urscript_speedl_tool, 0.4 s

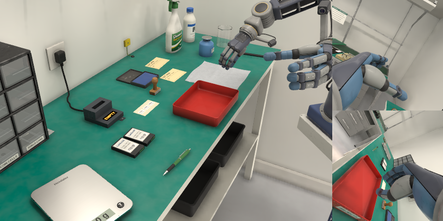R 227 521 1115, -38 92 -4, -54 -26 -80, 26, tips 13 20 104, 18 58 105, 3 60 105, -10 62 102. L 194 244 531, -99 8 -13, -11 19 98, 81, tips 13 10 103, 18 -89 104, 3 -89 105, -11 -90 102. Camera 669, 1 54 84, 100 -1 0

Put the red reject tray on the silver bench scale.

speedl(in_tool([-0.063, -0.116, 0.123, -0.29, -0.14, -0.51]), a=5) # right
rq_move(155) # right
set_thumb([0.000, 0.000, 0.000]) # right
set_index([0.000, 0.003, 0.000]) # right
set_middle([0.000, 0.000, 0.000]) # right
set_ring([0.000, 0.000, 0.000]) # right
speedl(in_tool([0.000, 0.001, -0.001, 0.00, 0.00, 0.00]), a=5) # left
rq_move(0) # left
set_thumb([0.000, 0.000, 0.000]) # left
set_index([0.000, 0.000, 0.000]) # left
set_middle([0.000, 0.000, 0.000]) # left
set_ring([0.000, 0.000, 0.000]) # left
